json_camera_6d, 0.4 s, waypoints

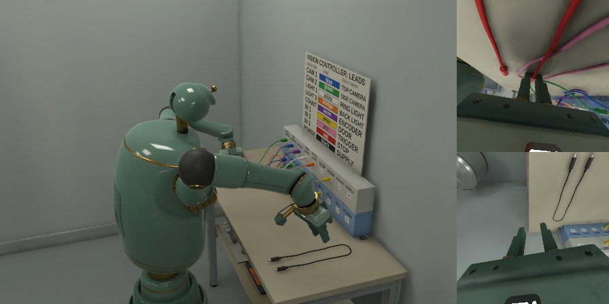R 262 235 1305, 39 73 56, -51 -34 79, 31. L 37 100 2125, 25 91 -34, 95 -15 28, 11. Base. Camera 1766, -3 -91 -40
{"right": {"position": [0.262, 0.235, 1.305], "rotation": [-0.767, 0.595, -0.241, -0.509, -0.335, 0.793], "gripper": 0.031}, "left": {"position": [0.037, 0.100, 2.125], "rotation": [-0.204, 0.394, 0.896, 0.947, -0.153, 0.283], "gripper": 0.011}, "base": [0.000, 0.000, 0.000]}

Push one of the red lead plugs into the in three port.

{"right": {"position": [0.263, 0.235, 1.305], "rotation": [-0.767, 0.595, -0.241, -0.509, -0.335, 0.793], "gripper": 0.031}, "left": {"position": [0.035, 0.076, 2.113], "rotation": [-0.221, 0.353, 0.909, 0.943, -0.160, 0.291], "gripper": 0.000}, "base": [0.000, 0.000, 0.000]}
